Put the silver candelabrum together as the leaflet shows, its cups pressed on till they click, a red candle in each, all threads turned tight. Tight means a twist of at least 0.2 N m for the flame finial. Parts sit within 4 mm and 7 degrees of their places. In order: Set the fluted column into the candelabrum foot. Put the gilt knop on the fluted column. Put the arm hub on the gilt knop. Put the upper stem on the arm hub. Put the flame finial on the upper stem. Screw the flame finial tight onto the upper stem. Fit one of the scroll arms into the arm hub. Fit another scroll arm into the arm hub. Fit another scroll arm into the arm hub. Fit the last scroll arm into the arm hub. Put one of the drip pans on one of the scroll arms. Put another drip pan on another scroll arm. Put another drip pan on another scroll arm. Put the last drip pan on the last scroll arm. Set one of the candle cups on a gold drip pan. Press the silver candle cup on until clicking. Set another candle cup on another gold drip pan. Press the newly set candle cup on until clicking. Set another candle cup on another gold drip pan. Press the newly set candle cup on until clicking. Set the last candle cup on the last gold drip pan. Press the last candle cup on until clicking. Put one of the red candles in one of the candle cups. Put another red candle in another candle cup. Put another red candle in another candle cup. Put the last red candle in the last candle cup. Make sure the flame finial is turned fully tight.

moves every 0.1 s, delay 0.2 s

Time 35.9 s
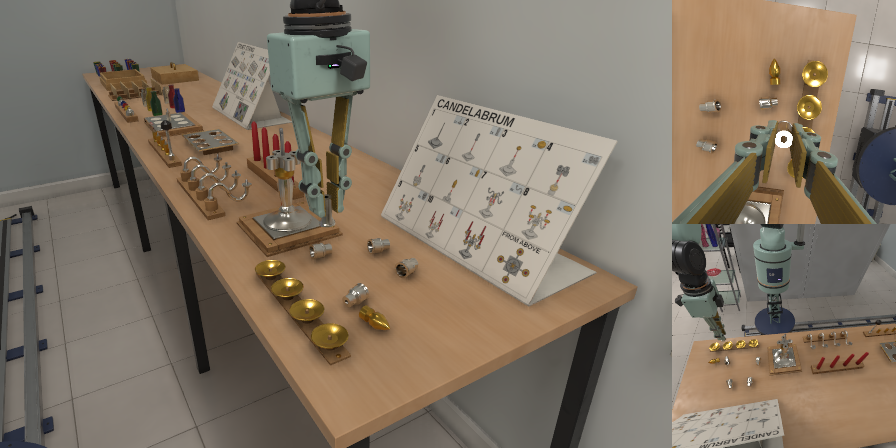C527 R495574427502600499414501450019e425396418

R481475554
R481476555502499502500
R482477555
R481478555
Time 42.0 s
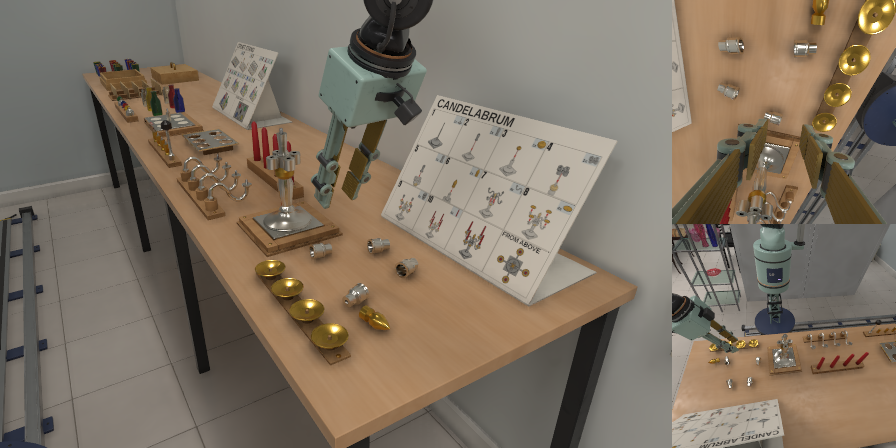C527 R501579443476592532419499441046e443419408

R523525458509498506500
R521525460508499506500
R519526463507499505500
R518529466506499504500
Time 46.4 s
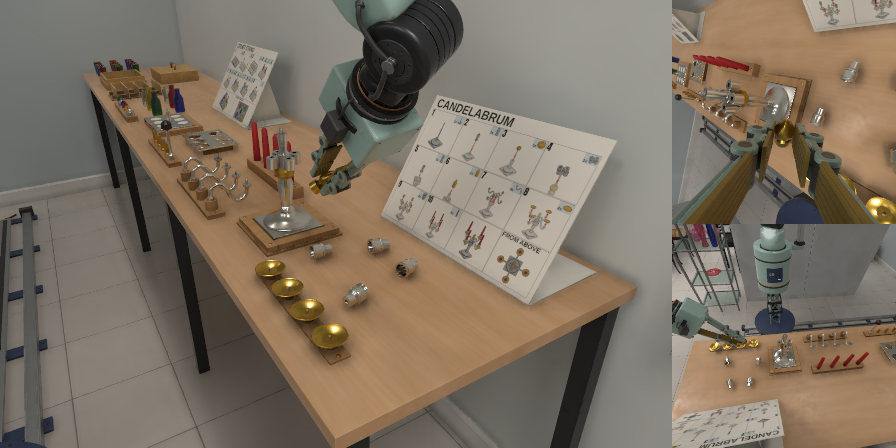C527 R496574449470571564550569448025e446425397

R482476534512477475500
R481476536511477475500
R479474540511477474500
R476474544510477474500
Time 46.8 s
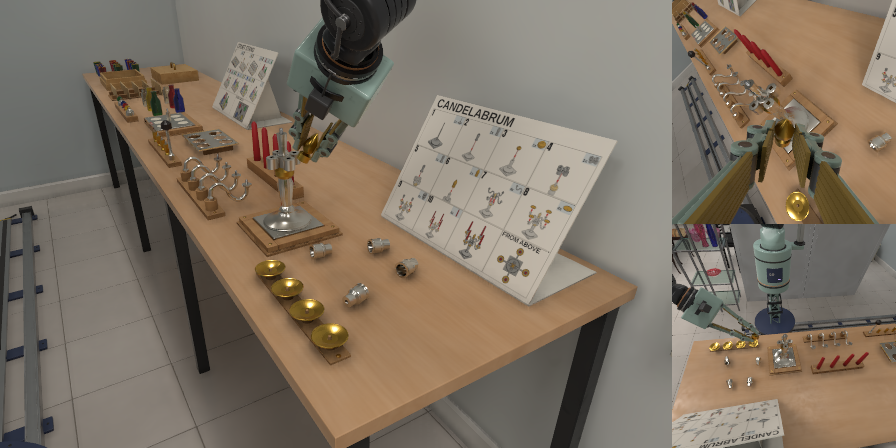C527 R488564464475570567587547483025e438412405

R474477547508479477500
R475483547506482481500
R482496535504488487500
R489507521503493493500
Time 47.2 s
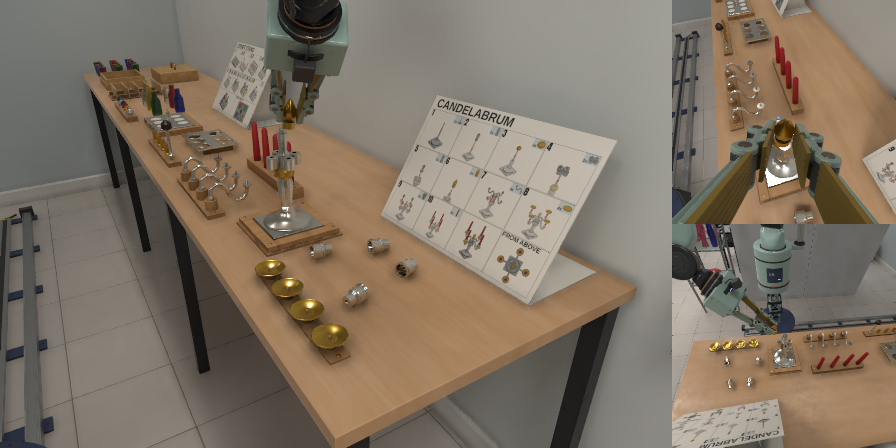C527 R478553484480571567598511518025e428399417

R496508509503497498500
hold
hold
hold
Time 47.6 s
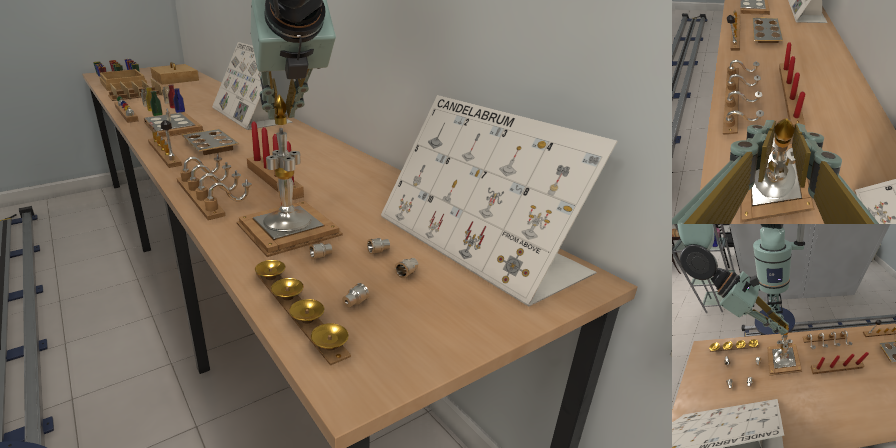C527 R474555492480571568596500527025e425397424

R500504500
R500506500
R500507500500500499500
R500506499
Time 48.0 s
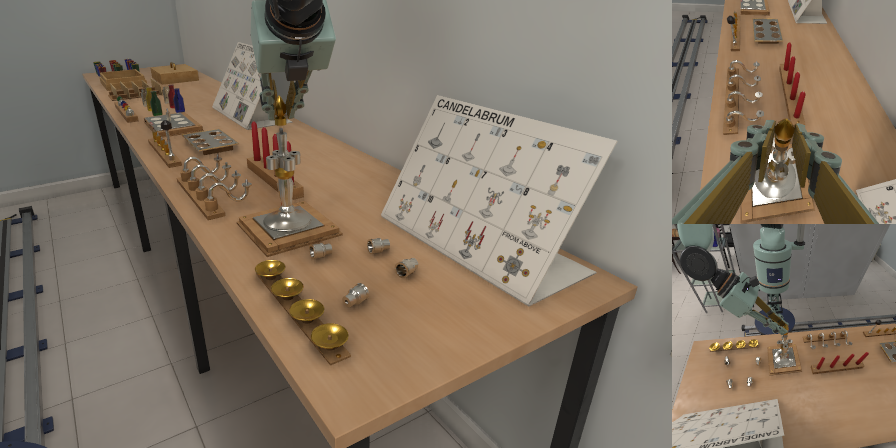C527 R474556492480571568596500527025e426398424

R500506499
R500506500
R500504500499500500500
hold
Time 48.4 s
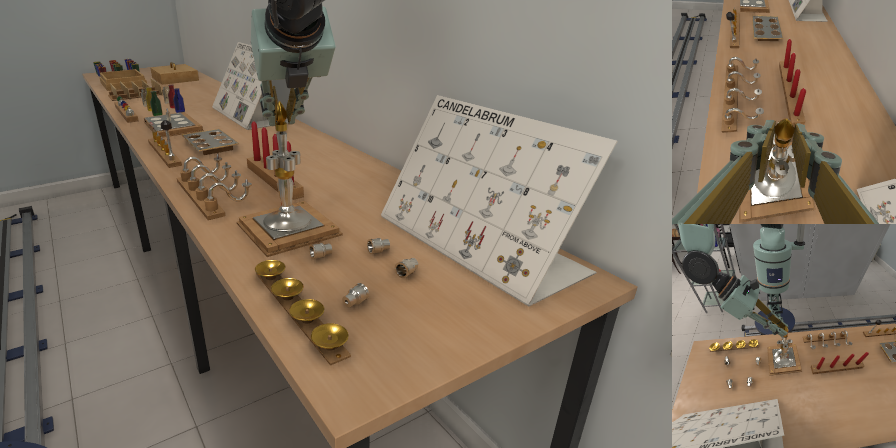C527 R474559492481571568596500527025e427399424

hold
R500500500500500500500
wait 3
R500500500500500500514
hold
hold
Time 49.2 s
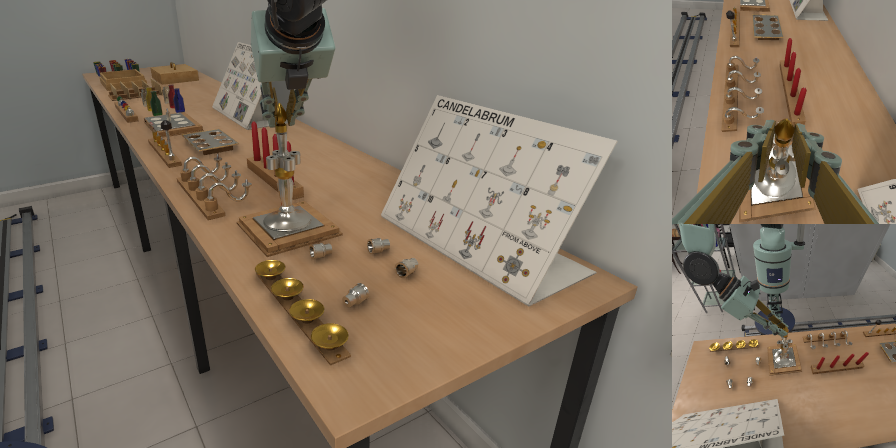C527 R474559492481571568596500527025e427400424

hold
hold
hold
hold
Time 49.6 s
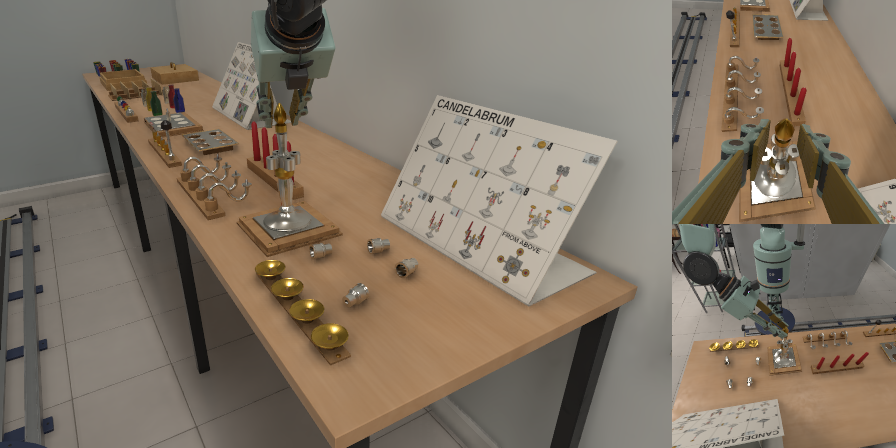C527 R474559492481571568596500528040e427400424

R500500501497496499500
R501500502492491498500
R501500504487485495500
R500499505483479492500
R500499506481476489500
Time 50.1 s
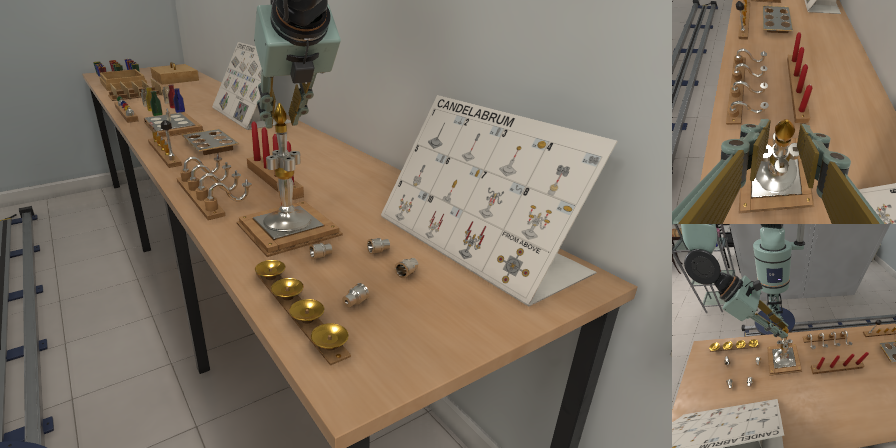C527 R474559492476576560593500536040e426399427

R500500506481475487500
R499500505482475484500
R499500504483475482500
R498500503485476482500
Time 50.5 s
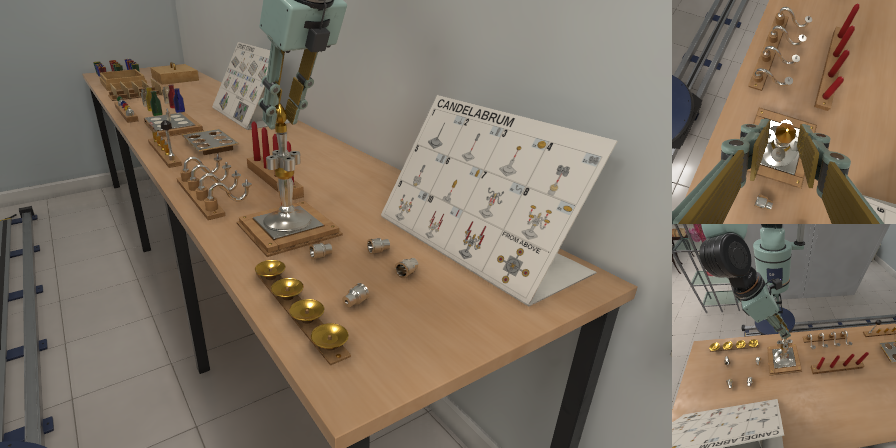C527 R474559494474592530574499567040e420396441

R499501503487478482500
R499500502490482484500
R498500502493487488460
R500500501496492493500
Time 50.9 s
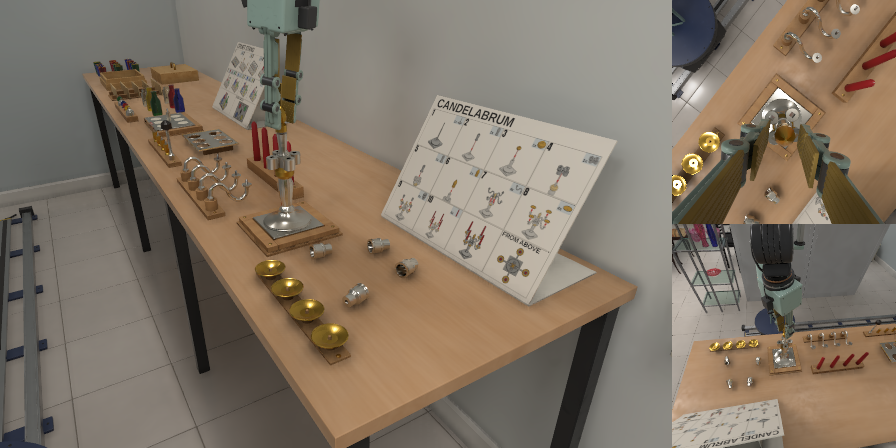C527 R473559496492600505547499588040e409390454

hold
hold
R500500500
hold
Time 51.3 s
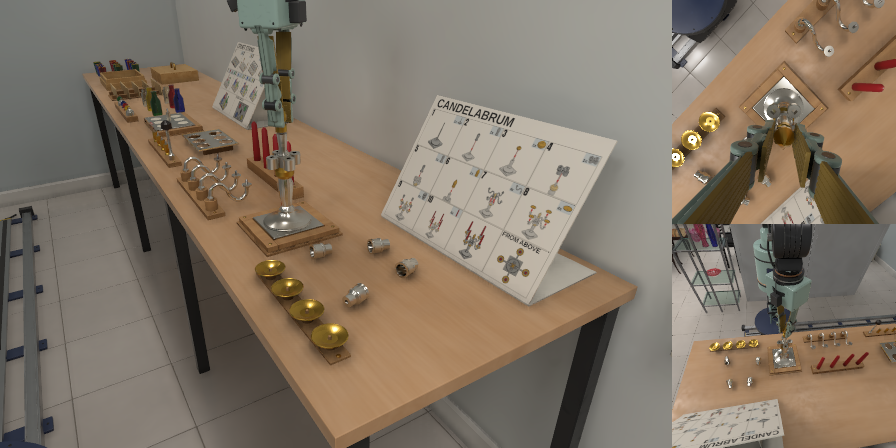C527 R473559496500600501538500592025e404387458

R500500500499501500500
R500500500499514500500
R500500500500531500500
R500500500500539500500
R500500500500539500500
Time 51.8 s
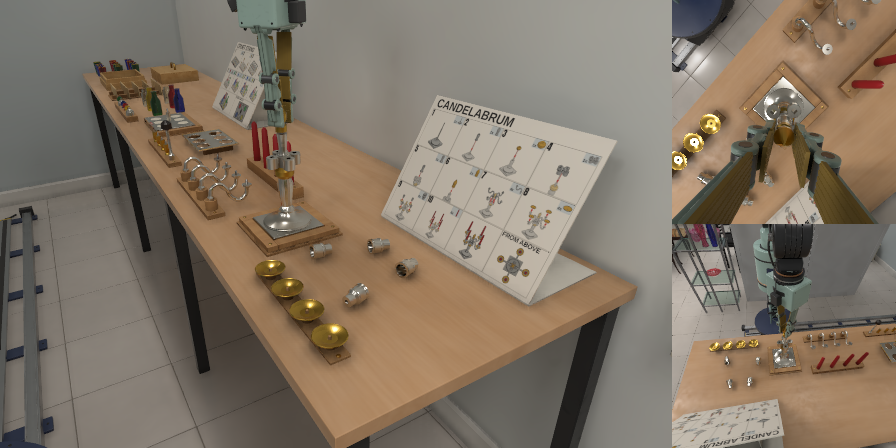C527 R473559496500600500546500589025e403387458

R500500500500539500500
R500500500500539500500
R500500500500539500500
R500500500500539500500
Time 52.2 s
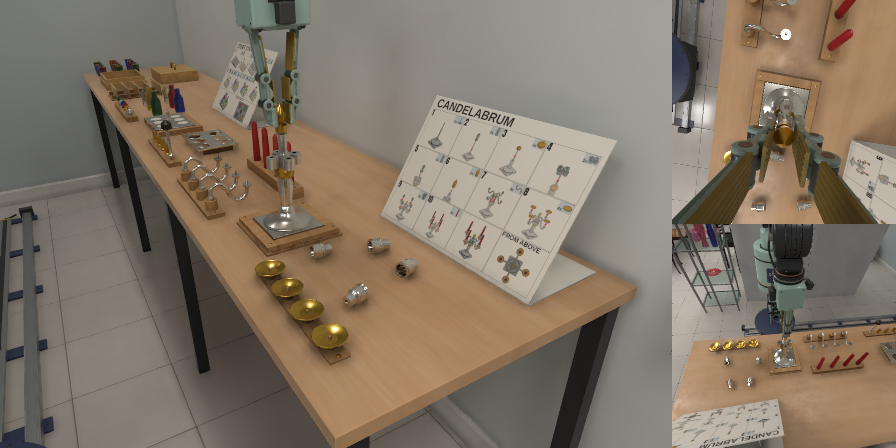C527 R473559496500600500585500553025e403387458

R500500500500539500500
R500500500500539500500
R501500500500539500500
R501500500500539500500
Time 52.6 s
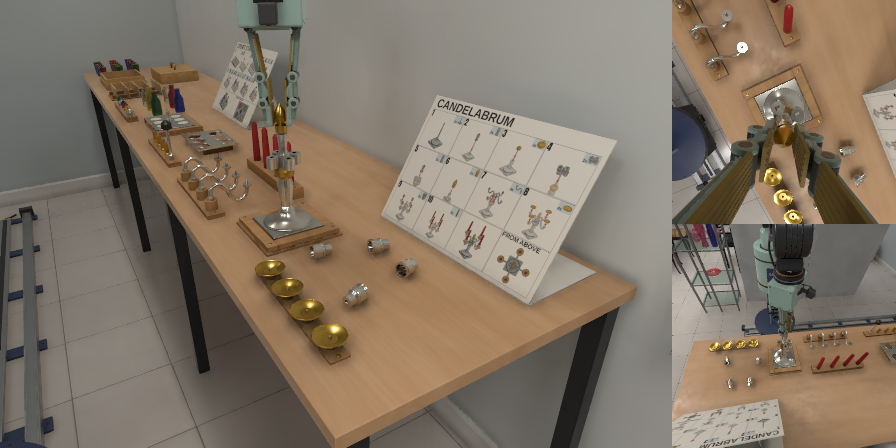C527 R473559496500600500599500488025e403387458

R501500500500538500500
R501500500500538500500
R501500500500539500500
R501500500500539500500
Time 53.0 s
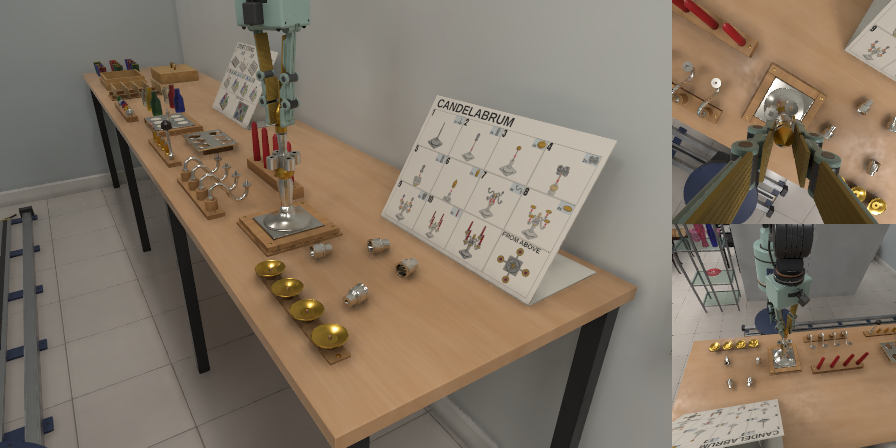C527 R473560496500600500575500434025e403387458

R501500500500539500500
R501500500500539500500
R501500500500539500500
R501500500500539499500
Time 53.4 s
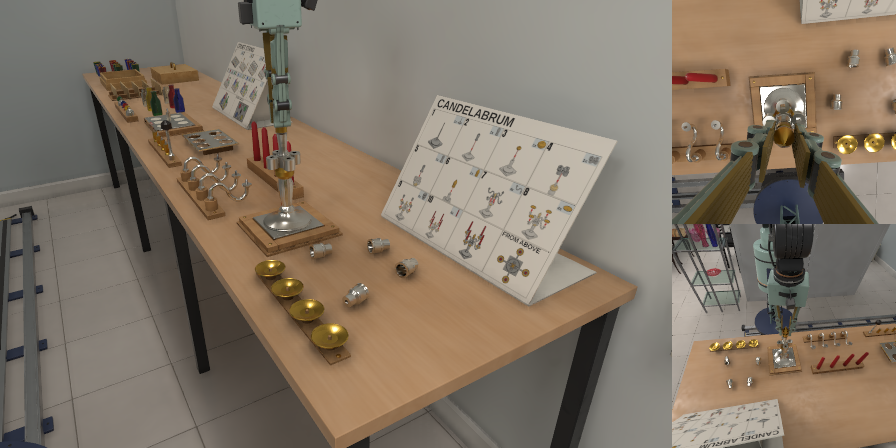C527 R473560496500600500524500403025e404387458

R501500500500539499500
R501500500500539500500
R501500500500539500500
R501500499500539500500
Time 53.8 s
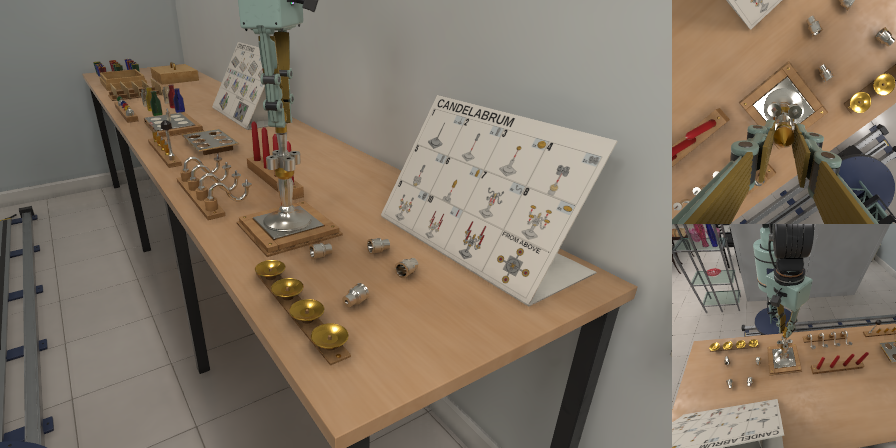C527 R472560496500600500464500407025e403387458

R501500499500539500500
R501500499500539499500
R501500499500539499500
R501500499500539500500
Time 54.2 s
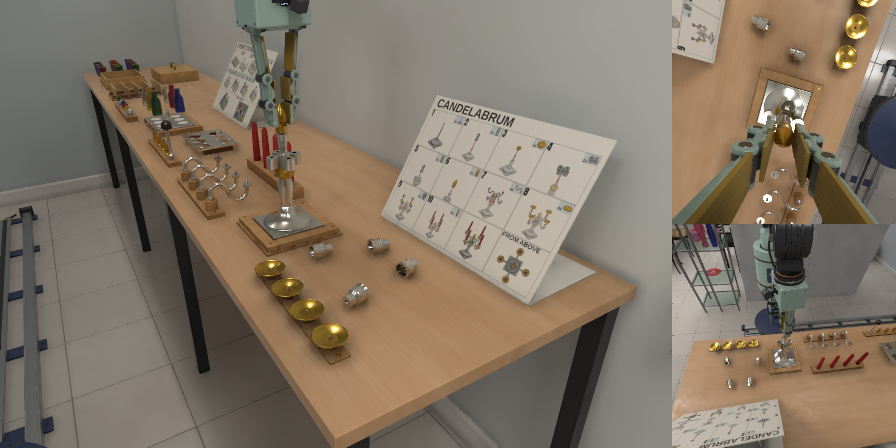C527 R473560496500600500417500444025e404387458

R501500499500539500500
R500500499500539499500
R500500499500539500500
R500500499500539500500
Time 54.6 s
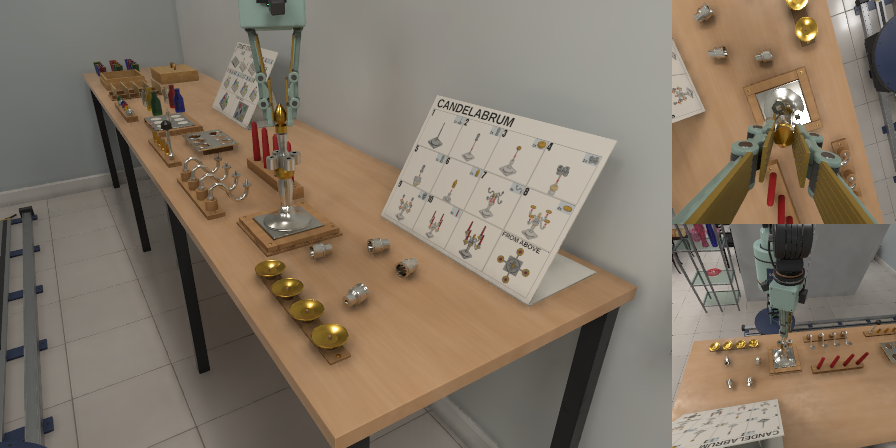C527 R473560496500600500400500502025e404387458

R500500499500539500500
R500500499500539500500
R500500499500526500500
hold
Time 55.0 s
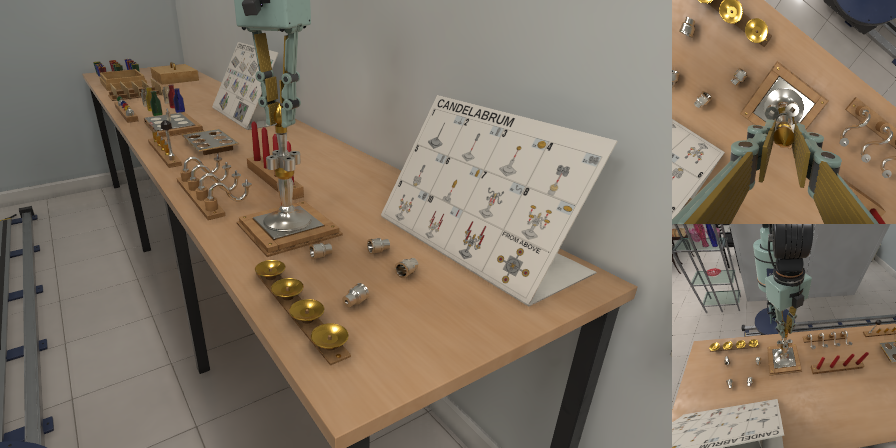C527 R473560496500600500419500558025e404387458

R500500499500501500500
hold
R500500499500499500511
R500500499500487500500
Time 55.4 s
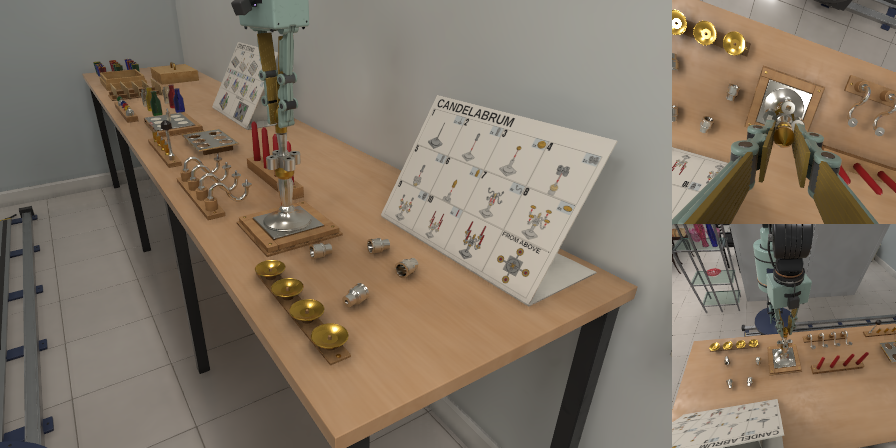C527 R473560496500600500435500576025e404387458

R500500500500471500500
R500500500500463500500
R500500500500461500500
R500500500500461500500
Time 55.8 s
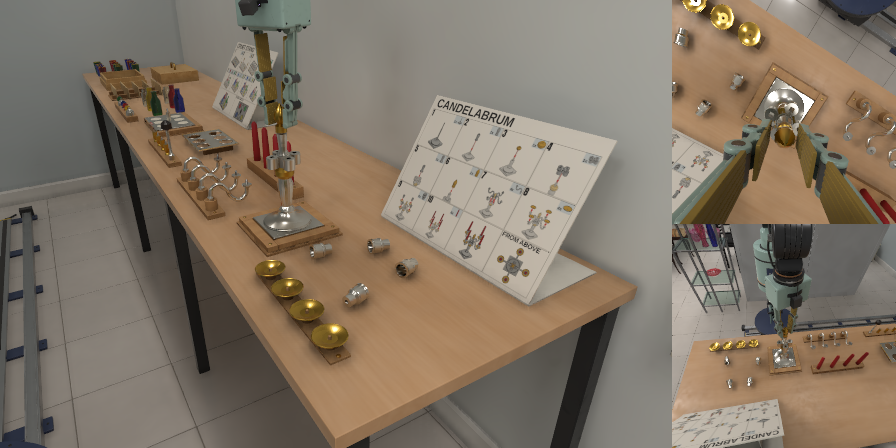C527 R473560496500600500416500554036e404387458

R500500500500461500500
R500500500500461500500
R500500500500461500500
R500500500500461500500
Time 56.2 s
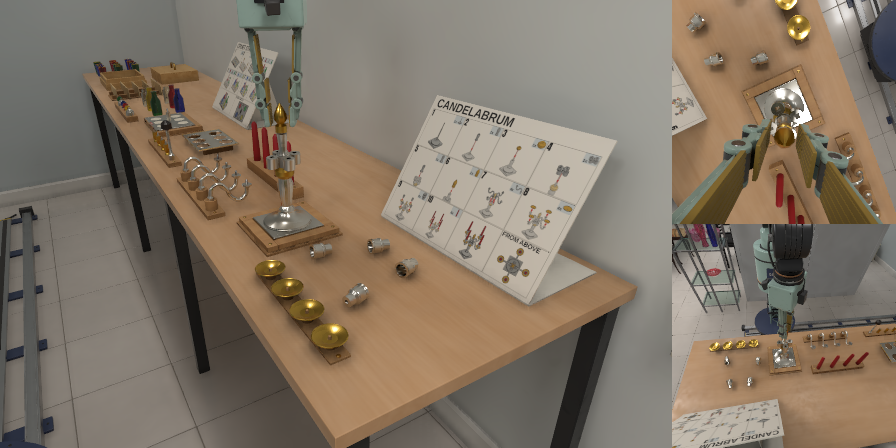C527 R473560496500600500400500496036e404387458

R500500500500462500500
R500500500500462500500
R500500500500461500500
R500500500500461500500
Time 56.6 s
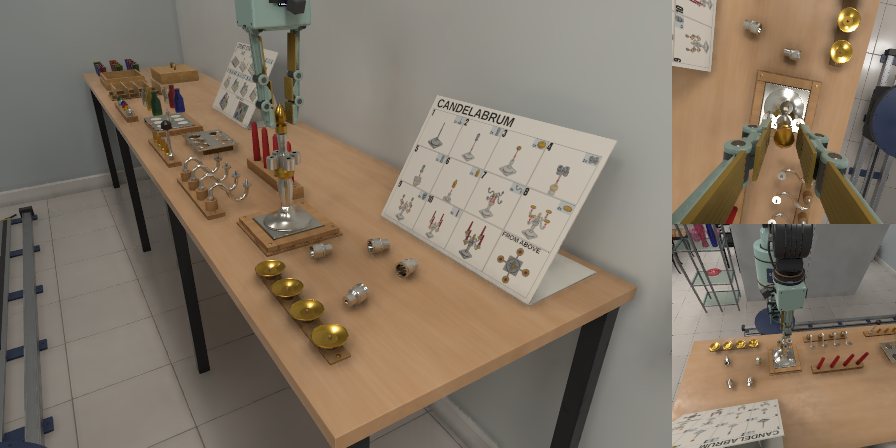C527 R473560496500600500420500440036e404387458

R500500500500461500500
R500500500500461500500
R500500500500461500500
R500500500500461500500
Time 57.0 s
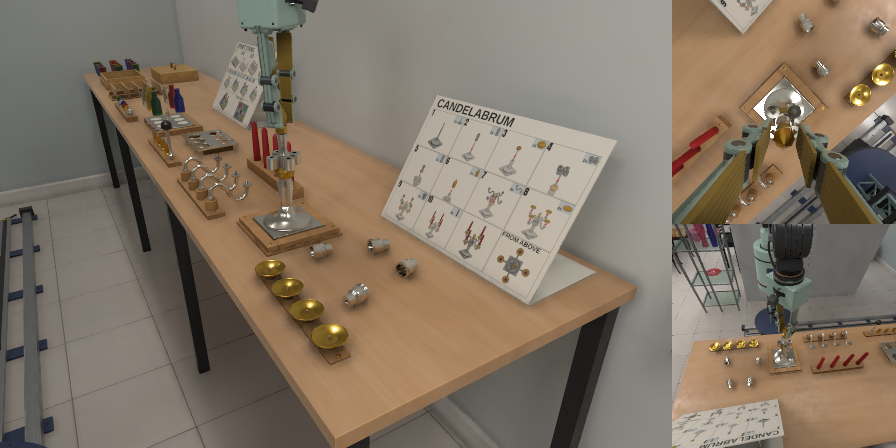C527 R473560496500600500469500405036e404387458

R500500500500461500500
R500500500500461500500
R500500500500462500500
R500500500500462500500
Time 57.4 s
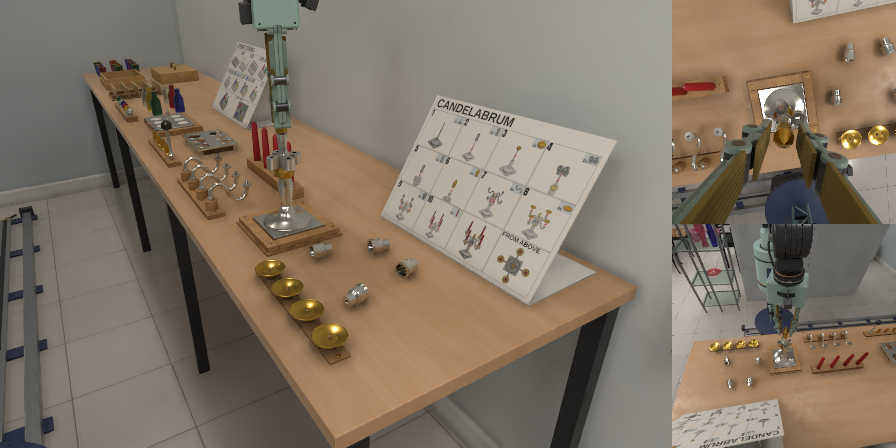C527 R473560496500600500529500404036e404387458

R500500500500461500500
R500500500500461500500
R500500500500461500500
R500500500500461500500
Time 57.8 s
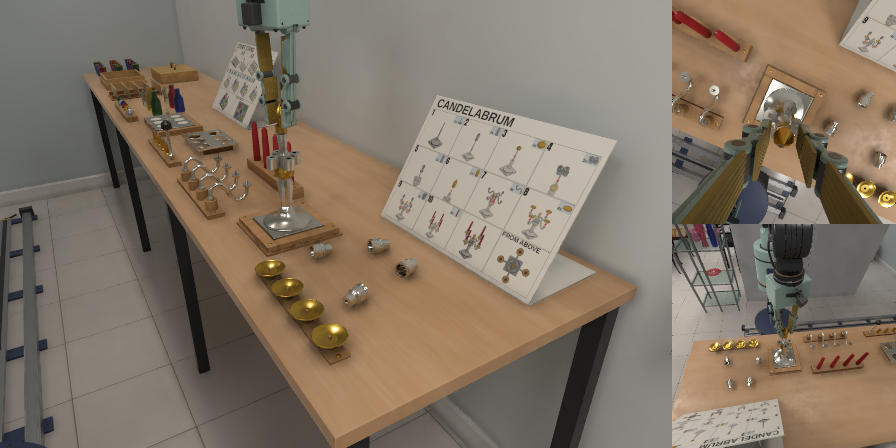C527 R473560496500600500578500438036e404387458

R500500500500462500500
R500500500500462500500
R500500500500461500500
R500500500500461500500
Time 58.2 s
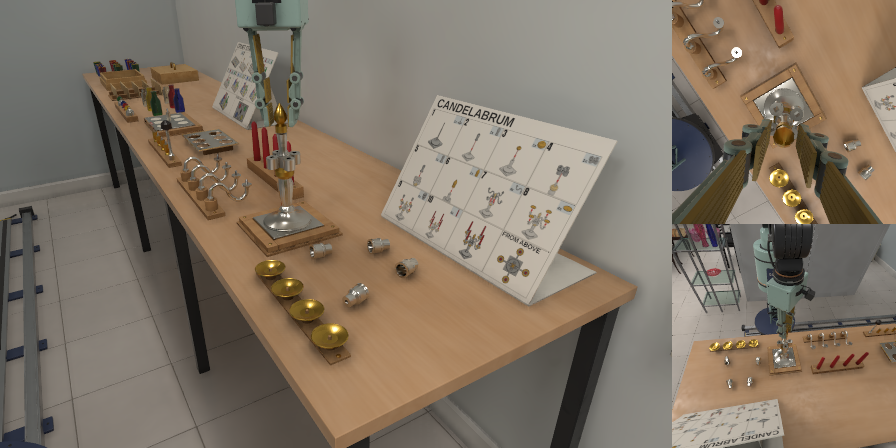C527 R473560496500600500600500493036e404387458

R500500500500461500500
R500500500500461500500
R500500500500461500500
R500500500500461500500
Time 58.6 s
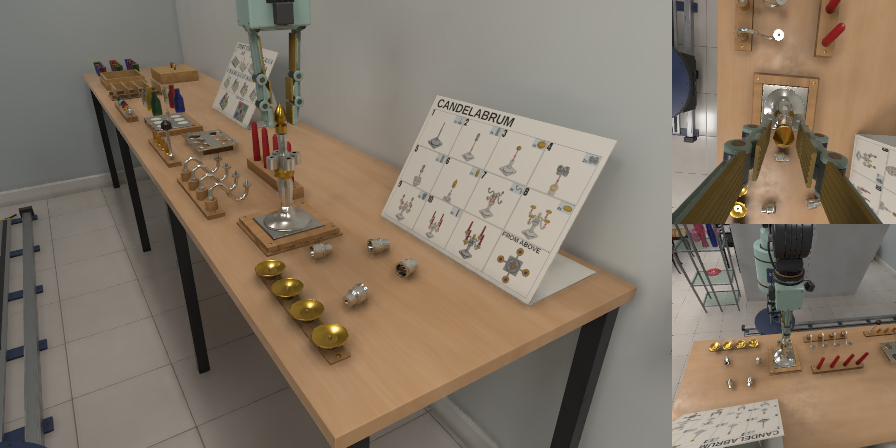C527 R473560496500600500586500552036e404387458

R500500500500462500500
R500500500500462500500
R500500500500461500500
R500500500500461500500
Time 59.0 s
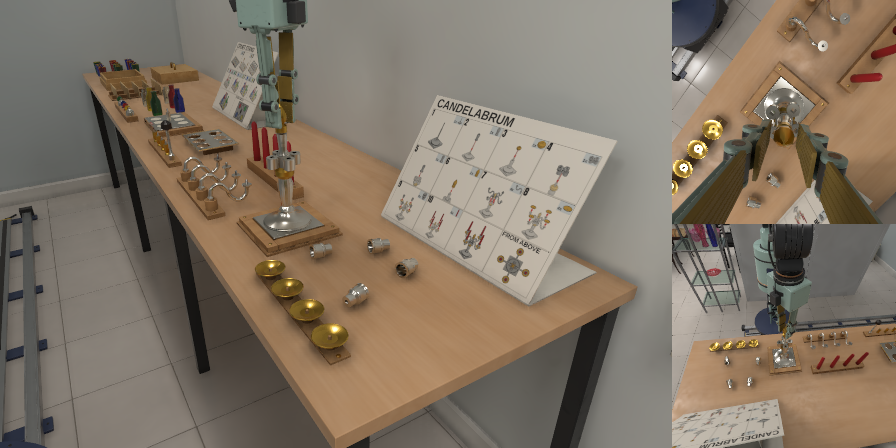C527 R473560496500600500541500591036e404387458

R500500500500462500500
R500500500500468500464
R500500500500495500500
R500500500500524500500
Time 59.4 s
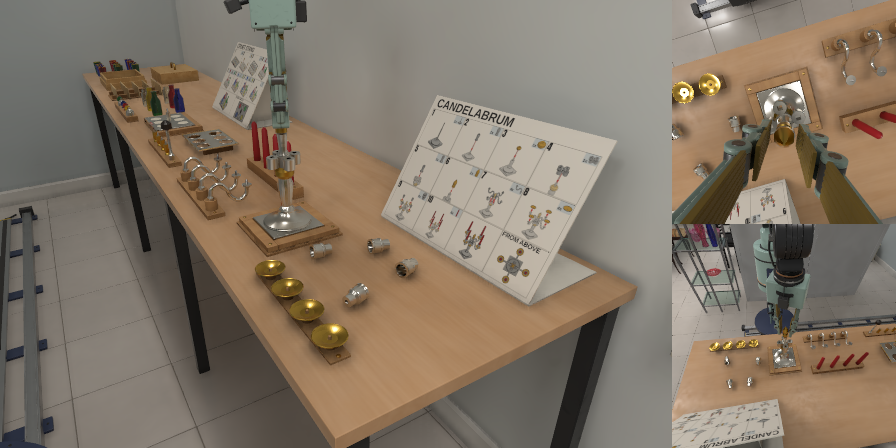C527 R473560496500600500484500599036e404387458

R500500500500537500500
R500500500500539500500
R500500500500539500500
R500500500500539500500
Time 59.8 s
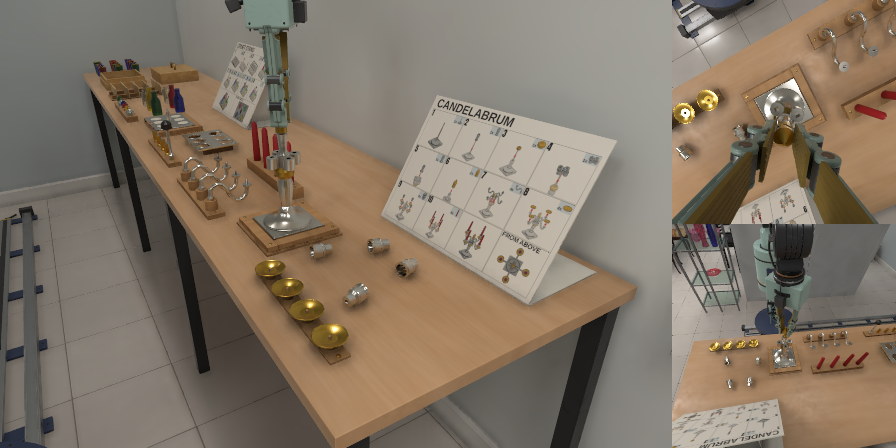C527 R473560496500600500518500598025e404387458

R500500500500539500500
R500500500500539499500
R500500500500539499500
R500500500500539500500
